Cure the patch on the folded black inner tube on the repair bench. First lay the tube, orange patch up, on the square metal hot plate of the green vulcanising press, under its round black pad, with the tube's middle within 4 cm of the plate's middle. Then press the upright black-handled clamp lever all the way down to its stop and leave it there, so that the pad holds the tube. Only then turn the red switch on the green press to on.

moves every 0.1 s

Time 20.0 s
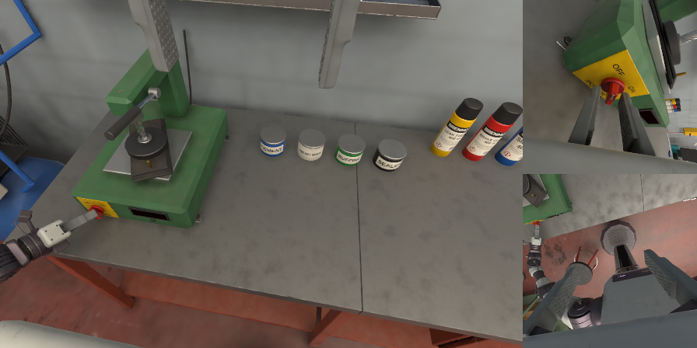C552 R497527296500600500598500482104e548463246 L384673353550537578570429489028e378602254

L500500499
hold
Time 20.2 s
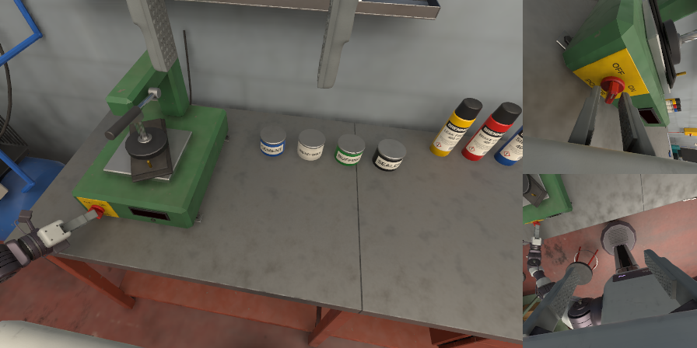C552 R497527296500600500598500482104e547463247 L383673353550537578570429489028e379602255

hold
L505499503500500500494
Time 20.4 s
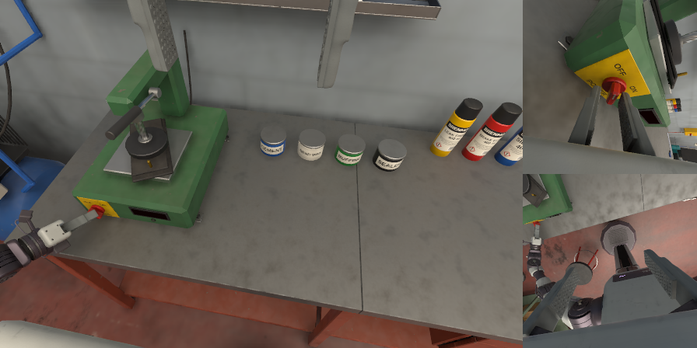C552 R497527296500600500598500482104e548463247 L384673353550537578570429489028e379602255

L508500505500499500481
L507501504
